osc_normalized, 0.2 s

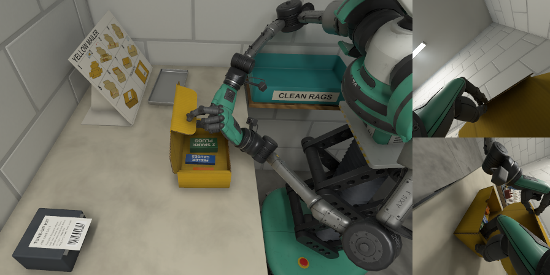R 490 -83 56, 50 -1 -87, 3 100 1, 4, tips 14 37 124, 23 56 125, 6 57 125, -10 43 56, -22 41 51. L 548 73 201, 100 0 -9, -9 -1 -100, 0, tips 15 -40 124, 23 -55 127, 8 -56 124, -10 -43 56, -22 -42 51. Base. Camera 493 626 670, 2 -72 -69, -100 -4 2

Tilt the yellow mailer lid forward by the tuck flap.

[0.004, 0.002, 0.004, 0.000, 0.000, 0.000, 1.00, 0.000, 0.000, 0.000, 0.000, 0.000, 0.000, 0.000, 0.000, 0.000, 0.000, 0.000, 0.000, 0.000, 0.000, 0.000, -0.002, 0.003, -0.007, 0.000, 0.000, 0.000, 1.00, 0.000, 0.000, 0.000, 0.000, 0.000, 0.000, 0.000, 0.000, 0.000, 0.000, 0.000, 0.000, 0.000, 0.000, 0.000, 0.000, 0.000, 0.000]
